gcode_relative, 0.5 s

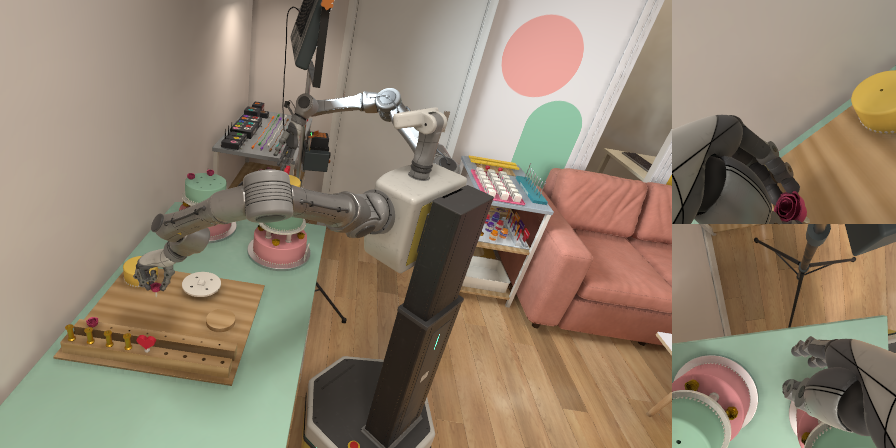R 734 25 341, 8 91 -41, -4 -41 -91, 45, tips 26 88 116, 35 145 115, 6 155 121, -23 146 116. L 413 695 157, 3 3 -100, -77 -64 -4, 22, tips 15 -30 134, 26 -67 135, 6 -68 135, -11 -45 61. Base. Camera -584 1141 1027, 55 -67 -50, -71 -69 15

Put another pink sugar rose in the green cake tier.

T1 G91 G1 X0.0 Y0.0 Z0.0 A0.0 B0.0 C0.0 S45.0
T2 G91 G1 X82.8 Y-82.1 Z28.9 A-0.1 B-0.3 C-7.6 S7.0
